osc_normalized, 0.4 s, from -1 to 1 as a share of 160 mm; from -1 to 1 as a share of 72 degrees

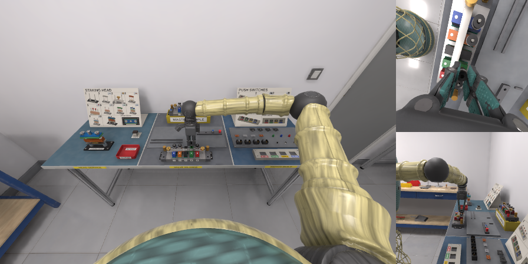R 687 -69 103, 1 0 -100, 99 -17 1, 18. Head -10 42. Camera 133 -15 684, 73 -13 -67, -17 -99 0

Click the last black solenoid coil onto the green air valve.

[0.002, 0.004, -0.056, 0.000, 0.000, 0.000, 0.82, 0.000, 0.000]
